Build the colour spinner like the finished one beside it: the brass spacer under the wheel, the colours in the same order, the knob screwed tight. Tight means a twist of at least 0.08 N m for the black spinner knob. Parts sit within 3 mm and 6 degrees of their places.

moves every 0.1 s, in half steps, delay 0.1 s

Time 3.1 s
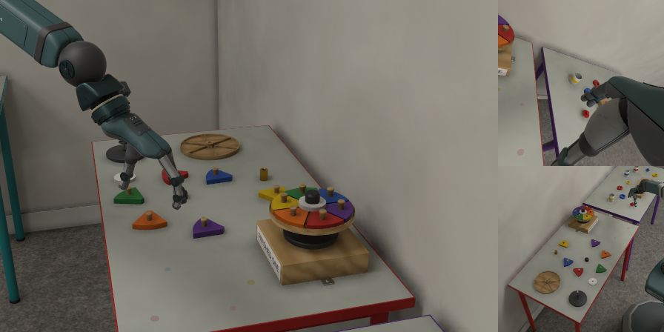C524 R457620496500600499587500451096t515488623i521606624m504606625e357540550

hold
R500496500
R500484500e500484500
R500468500e500468500
R500456500e500458500
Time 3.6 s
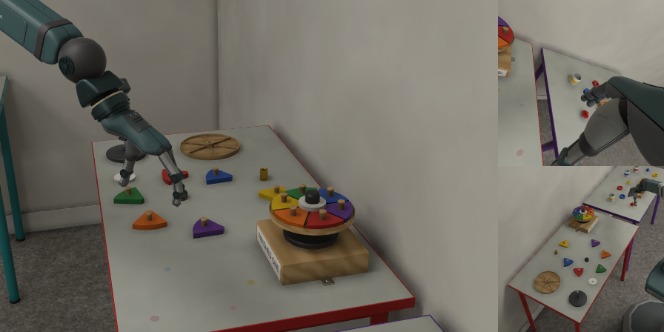C524 R457618496500600499587500451096t515488623i521606624m504606625e357539550

R500448500e499456501
R500450500e499456501
R500458500e500458500
R500458500e500458500
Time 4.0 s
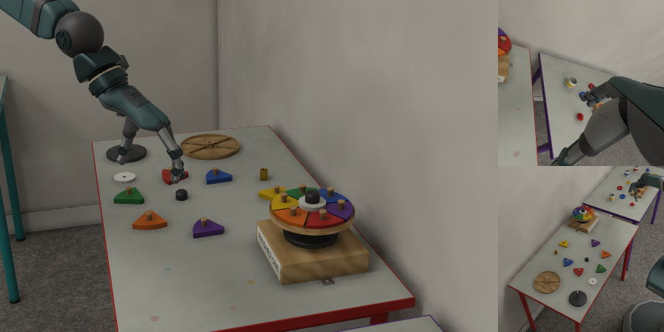C524 R457607496500600499587500451096t515488623i521606624m504606625e357530550

R500458500e500458500
R500458500e500458500
R500460500e500458500
R500460500e500458500
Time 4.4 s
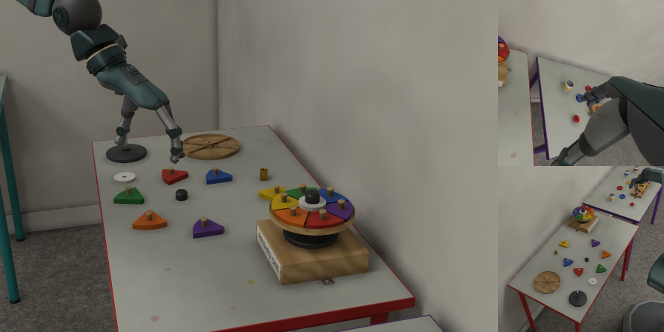C524 R457598496500600499587500451096t515488623i521606624m504606625e357521550

R500464500e501460499
R500476500e503466497
hold
hold
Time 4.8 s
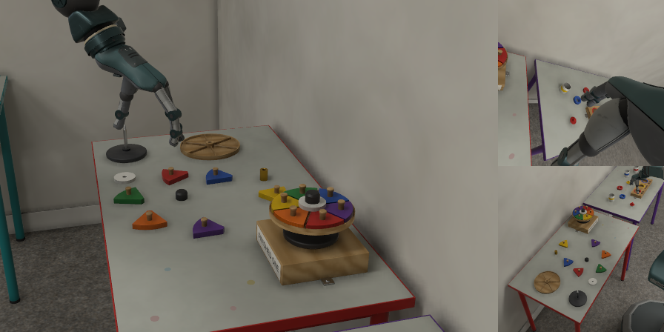C524 R457592496500600499587500451096t515488623i521606624m504606625e357512550

hold
hold
hold
B502500503
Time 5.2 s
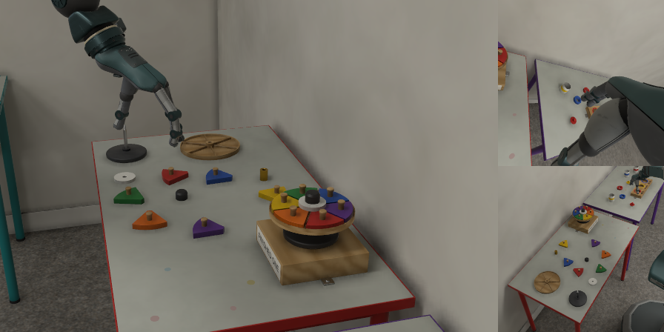C524 R457592496500600499587500451096t515488623i521606624m504606625e357512550

B511500515
B522501531
R506502503 B527501539
B522501531
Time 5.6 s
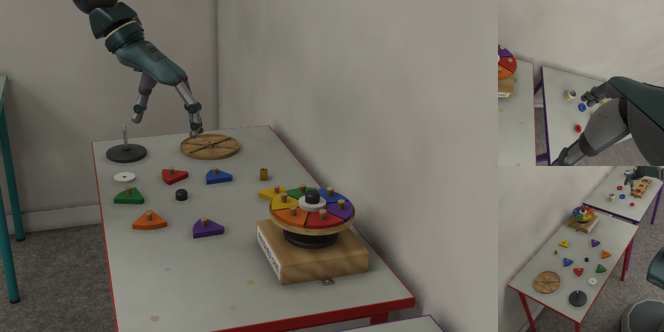C524 R467592506500600499590500456096t515488623i521606624m504606625e362512552

B510500514
R492496494
hold
hold
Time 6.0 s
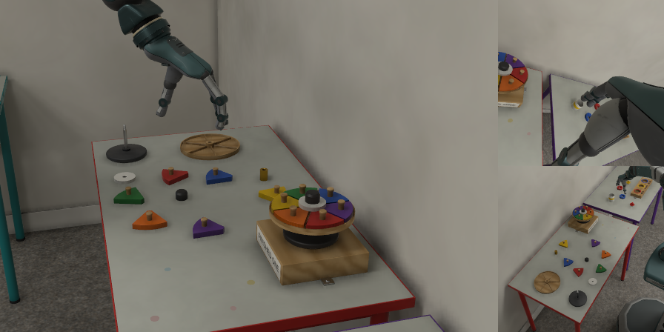C524 R473592512500600499592500460096t515488623i521606624m504606625e369512556

hold
hold
hold
hold
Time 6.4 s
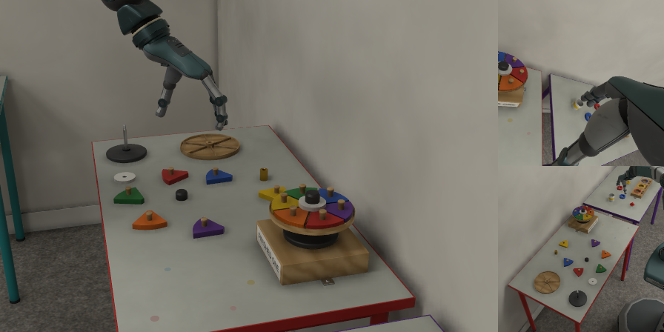C524 R473592512500600499591500460096t515488623i521606624m504606625e369512556

Ri501500500
Ri502500500m501500500
Rm502500500
Ri502500500m502500500
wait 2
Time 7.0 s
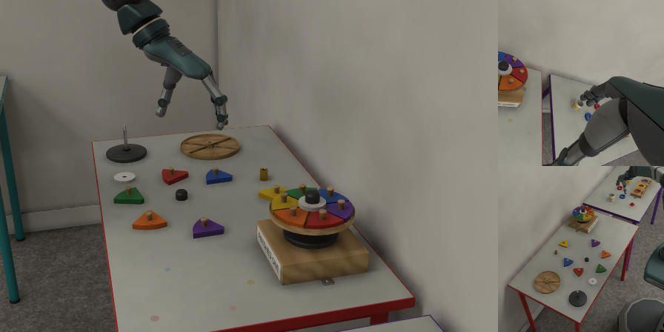C524 R473592513500600499591500460096t515488623i524605624m506606625e369512556

hold
R500502503t500501500i500499500m500499500
R500506514500498500500t500511501i500485501m500488500
R500512528500494500500t500512501
R501520547500492500500t500515501i500487500m500488500
R503530565500488500500t500513500i500489500m500488500
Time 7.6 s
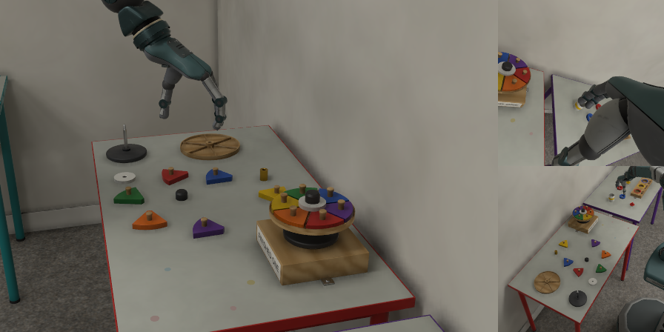C524 R473594515500600499592500461084t515497624i524593626m506597625e369512557

R508538582500486500500t500512500i500488500m500488500
R513542592500484500500t500512500i500490500m500488500
R515546598500482500500t500505500i500495500m500495500
R517548599500482500500t500503500i500497500m500495500
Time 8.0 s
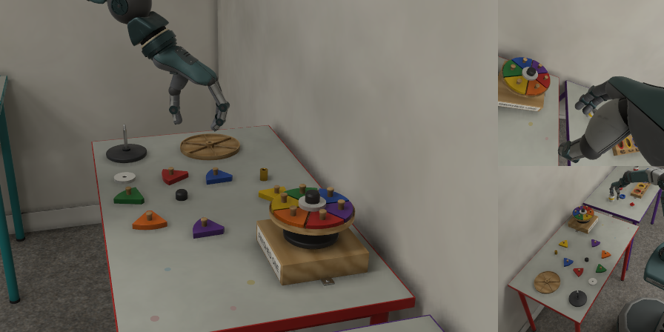C524 R475603534500600499596500472052t515513624i524579625m506582625e371512562

R520550599500482500500t500498500i500499500m500499500
R523550599500482500500t500507499i500496499m500495499
R525550599500482500500t500503500i500499500m500498500
R525550599501482499500t500510499i500496500m500495499
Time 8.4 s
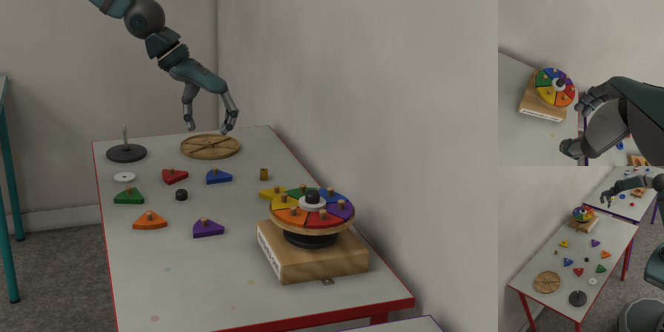C524 R479612551500600499599500484049t515514624i524577625m506579625e375514566

R525548599501484499500t500499500i500502500m501500500
R525548599500484500500i500502500
R527548598500482500500
R527548598500484500500
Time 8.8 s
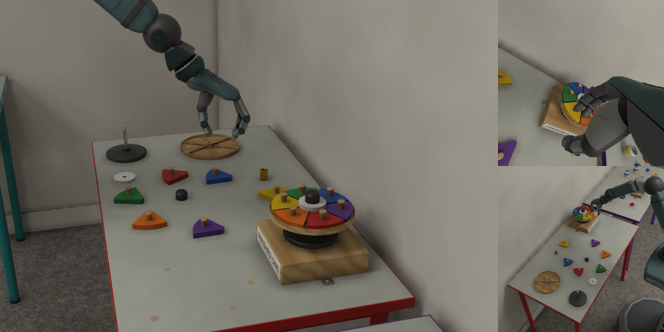C524 R485622571500600499600500497043t515518624i524576625m507577625e383519572

R527548598501484499500
R527548598501484499500
R528548596501484499500
R530548598501486499500
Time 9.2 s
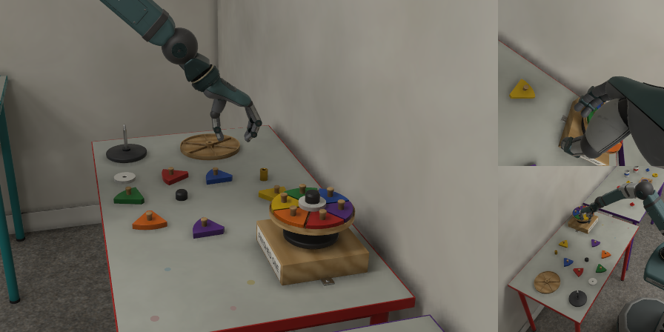C524 R491633591500600499600500509046t515517624i524577625m507577625e392527579

R527546598500486500500
R525546596500486500500
R525548596501486499500
R525548596501486499500
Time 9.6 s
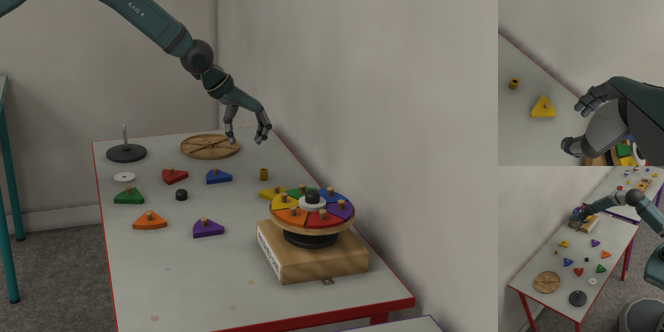C524 R498644614500600499598501521046t515517624i524577625m507577625e401542590

R525548596501488499500
R525550596501488499500
R524554595501488499500
R523556591500488500500
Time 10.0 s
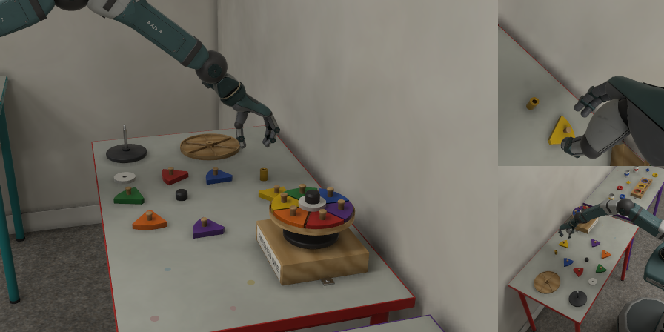C524 R503653631500600500596500529046t515517624i524577625m507577625e405554597

R520554576500490500500
R517552562501492499500
R511546542
R506538525501498499500
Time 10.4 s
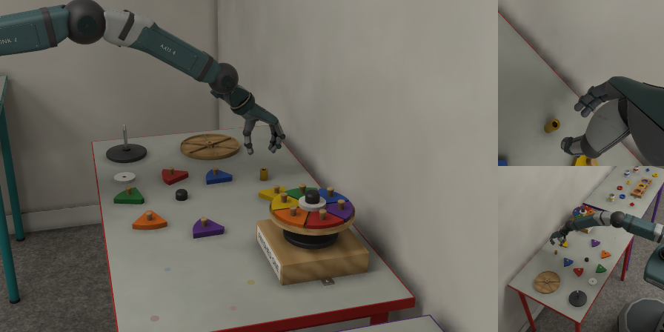C524 R508665648499600500593501537046t515517624i524577625m507577625e408574605

R503520511
hold
hold
hold
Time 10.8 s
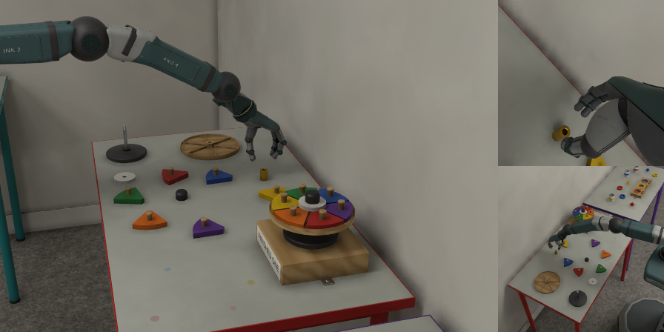C524 R508670651500600500593500538046t515517624i524577625m507577625e409581606

R500516497t500506500i500494500m499495500
R501534496t500512500i500488500m499489500
R503546494i500488500m500489500
R501548496t500510500i500488500m500489500
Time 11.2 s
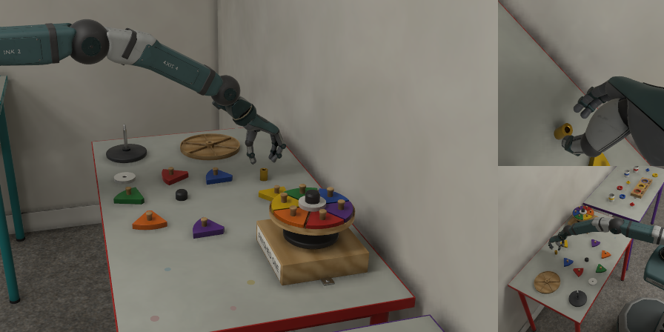C524 R508673651500600500593500537036t515521624i524572625m506573625e409584606

R500538497t500508500i500495500m500496500
R500526500t500502500i500495500m500495500
R500512500t500498500i500499500m500499500
Rt500502499i499497499m500498499
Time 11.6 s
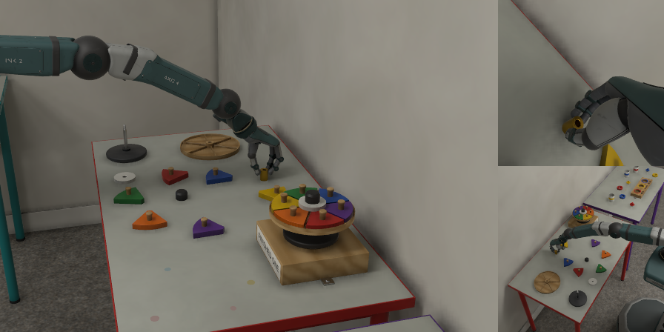C524 R509681650500600500593500537017t515531624i524562626m506563625e409593606

Rt501509497i499496498m500497498
Rt501512497i499494498m500495498
hold
Ri499494498m500495498
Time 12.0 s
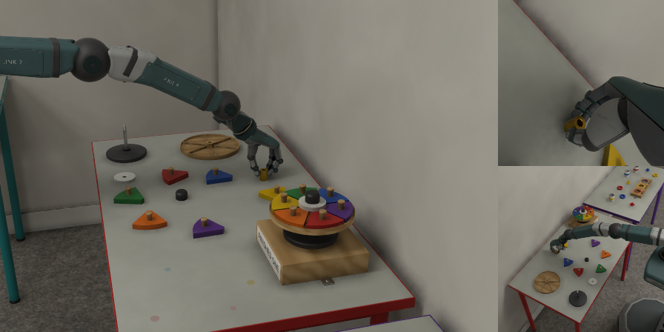C524 R509682650500600500593500537015t515531624i524561625m506562624e408593606

Ri499493498
Rm499494498
R500498500
R500490500
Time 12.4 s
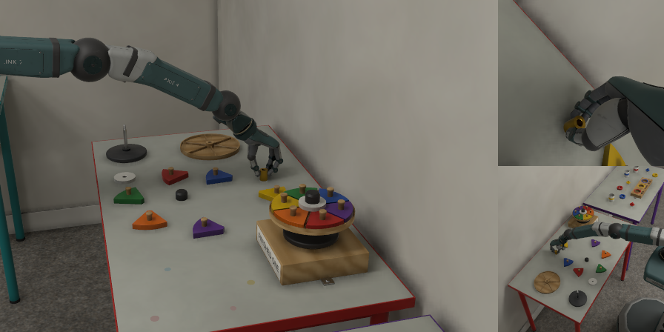C524 R509682650500600500593500537014t515531624i524560625m506561624e408593606

R496480501
R484470507500498500500
R469462511500496500500
R448458518500494500500
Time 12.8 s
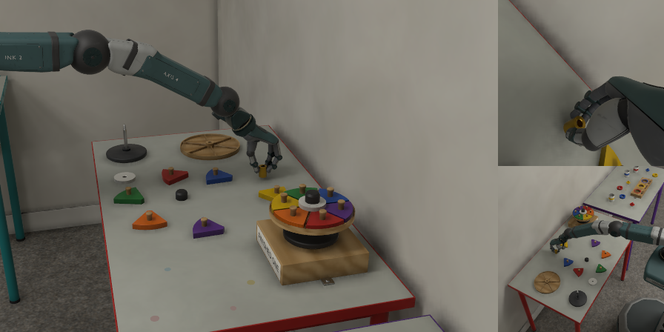C524 R507679651500600500593500538014t515531624i524560625m506561624e409587606

R429458525500492500500
R415460534500490500500
R409462537499488501500
R405464538499488501500
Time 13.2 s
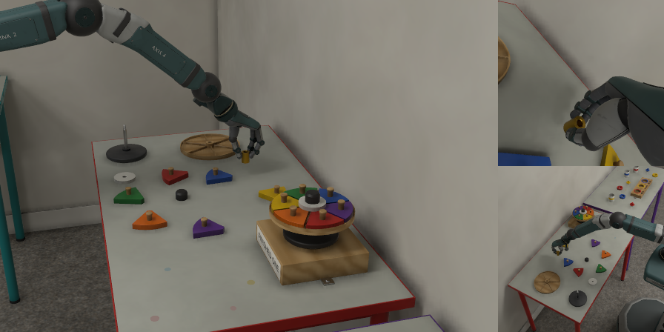C524 R494670656501600500590499543014t515531624i524560625m506561624e404565610

R402466538500488503500
R402468538500488503500
R402470541499486501500t500511497i499495499m500496499
R402472541499484501500
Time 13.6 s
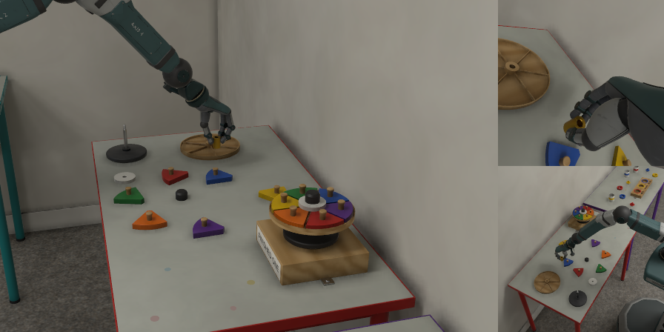C524 R474663664500600500586499551014t515531624i524560625m506561624e396549613

R401474540499484501500
R401476540500484500500
R401476540500484500500
R400478541500484503500
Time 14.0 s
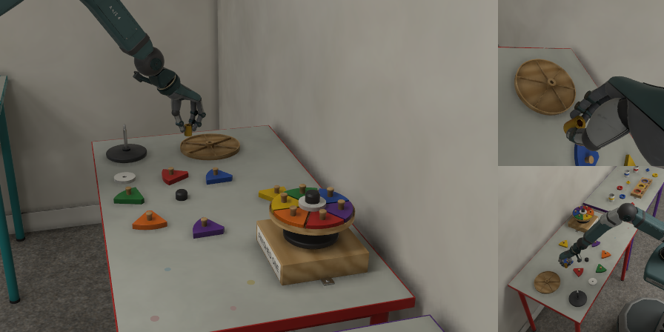C524 R451656673501600500578499562014t515532624i524560625m506562625e384536617

R401478542500484503500
R400480541499482501500
R401482540500480500500
R401488540500482500500
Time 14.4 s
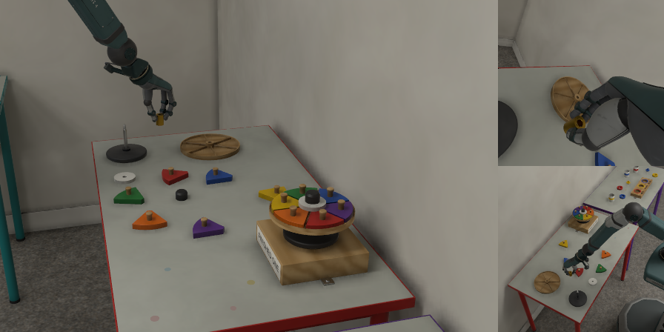C524 R433652681500600500571500570014t515532624i524560625m506562625e376530620

R405494538499482501500
R418500534499484501500
R435508528500488500500
R458518517501492501500
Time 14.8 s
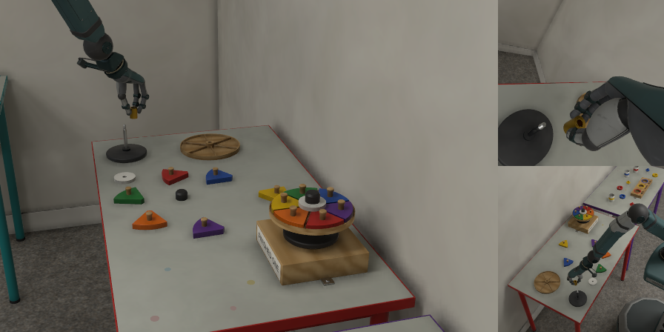C524 R414651688500600500561500579014t515532624i524560625m506562625e368527623

R477522508
R490516504500498500500t501510497i498494498m500494498
hold
hold
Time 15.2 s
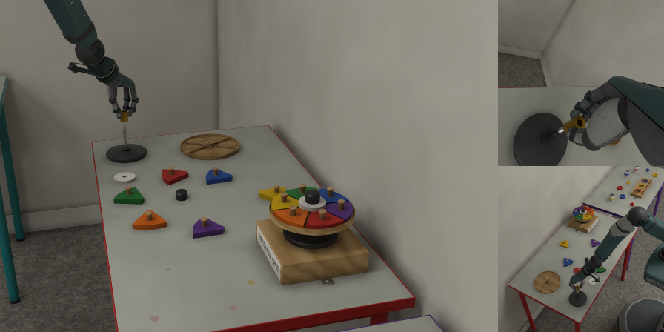C524 R408655691500600500558500581014t515532624i524560625m506561625e366528626

hold
R500500500501500499500
R499502501
R499506501503498497500
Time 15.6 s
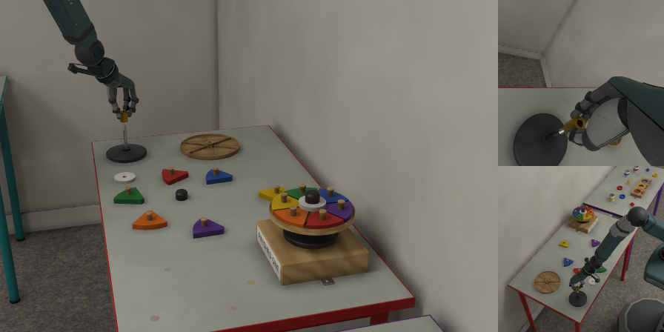C524 R408655691501600501558499582014t515532624i523560625m506561625e366528626

R499508501503498497500
R500512500
R500518500
R500526500
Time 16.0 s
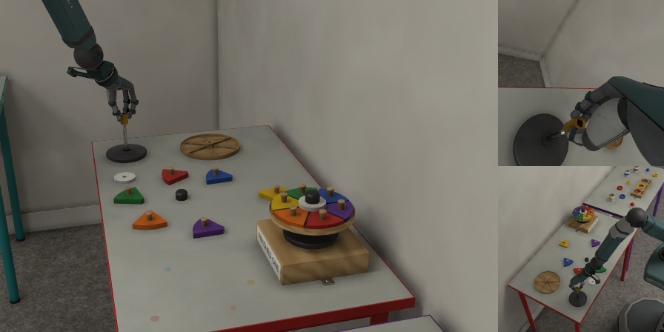C524 R408658691502600502557497582014t515532624i523560625m506561625e367530627

R500532500
R500538500
R501542499
R501546499
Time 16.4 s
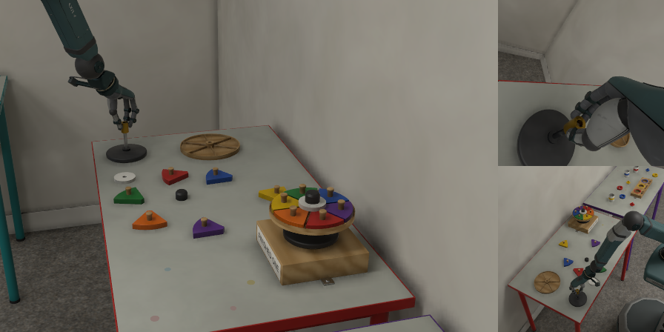C524 R408664691502600502557498582014t515531624i523560625m506561625e369534630

R500544500
R500538500
R500530500
R500524500
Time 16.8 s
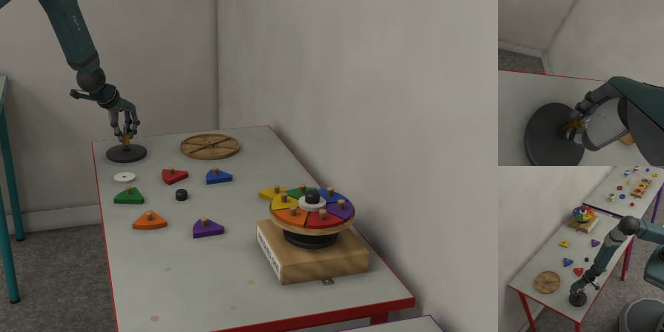C524 R408673691502600502557498582014t515531624i523560625m506561625e372541633

R500516500
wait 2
Rt501508498i500496499m500497498
Rt500503499i500499499m500499499
Rt500499500i500501500m500501500
R500496500t500497500i499503500m500503500
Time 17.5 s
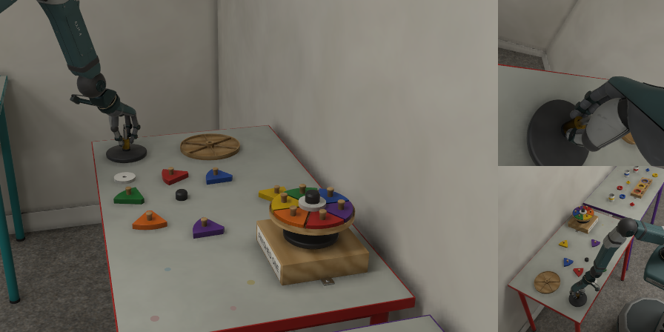C524 R408676691502600502557497582015t515530624i524560625m506561625e372544635

R499484499t500495500i500505500m500505500
R499468499t500484500i500518500m500517500
R500448500499502501500t501488500i501515500m500514500
R501434501496502504500
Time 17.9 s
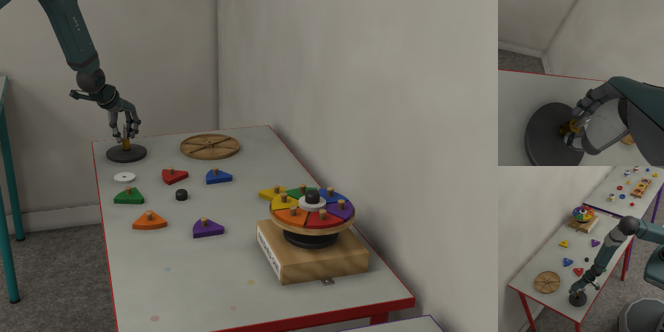C524 R408671691502600502557497582036t514521624i523571625m506572625e372541634

R501436499
R501448499
R500470500
hold
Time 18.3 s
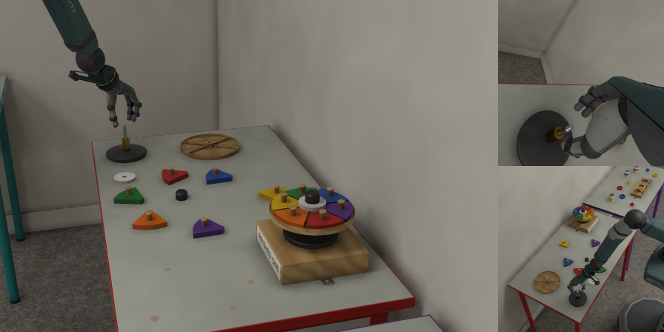C524 R408659691500600500558500582047t515516624i524577625m506578625e368532628

hold
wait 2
Rt500497501i499504501m500495499
Rt500489502i497513502m499483489
Rt500479501i495519501m499470471
